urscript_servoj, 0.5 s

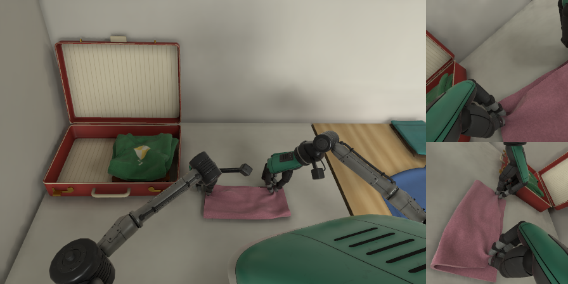R joints 87 42 -62 83 94 -71 -36, 622 -129 26, 1 0 -100, 35 94 0, 0, tips 17 42 124, 22 56 126, 4 53 125, -13 47 122, -28 49 109. L joints 91 34 -70 96 48 -78 53, 638 70 26, 0 -1 -100, -99 11 0, 0, tips 14 -39 125, 22 -52 126, 6 -50 125, -13 -47 122, -28 -49 109. Torso joints 124. Base. Camera -8 182 769, 75 -14 -65, -15 -99 4
servoj([1.5231, 0.7314, -1.0788, 1.4471, 1.6380, -1.2415, -0.6201]) # right
rq_move(255) # right
set_thumb([0.017, 0.042, 0.124]) # right
set_index([0.022, 0.056, 0.126]) # right
set_middle([0.004, 0.053, 0.125]) # right
set_ring([-0.013, 0.047, 0.122]) # right
set_little([-0.028, 0.049, 0.109]) # right
servoj([1.5799, 0.5856, -1.2278, 1.6779, 0.8381, -1.3662, 0.9260]) # left
rq_move(255) # left
set_thumb([0.014, -0.039, 0.125]) # left
set_index([0.022, -0.052, 0.126]) # left
set_middle([0.006, -0.050, 0.125]) # left
set_ring([-0.013, -0.047, 0.122]) # left
set_little([-0.028, -0.049, 0.109]) # left
set_torso([0.124])
set_base([0.000, 0.000, 0.0000])

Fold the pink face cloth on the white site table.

servoj([1.5199, 0.7408, -1.0752, 1.4523, 1.6419, -1.2441, -0.6255]) # right
rq_move(188) # right
set_thumb([0.015, 0.024, 0.124]) # right
set_index([0.021, 0.070, 0.126]) # right
set_middle([0.004, 0.069, 0.125]) # right
set_ring([-0.013, 0.070, 0.123]) # right
set_little([-0.029, 0.072, 0.110]) # right
servoj([1.5824, 0.5773, -1.2269, 1.6611, 0.8387, -1.3628, 0.9184]) # left
rq_move(194) # left
set_thumb([0.015, -0.025, 0.124]) # left
set_index([0.021, -0.069, 0.126]) # left
set_middle([0.004, -0.066, 0.125]) # left
set_ring([-0.013, -0.069, 0.122]) # left
set_little([-0.028, -0.069, 0.110]) # left
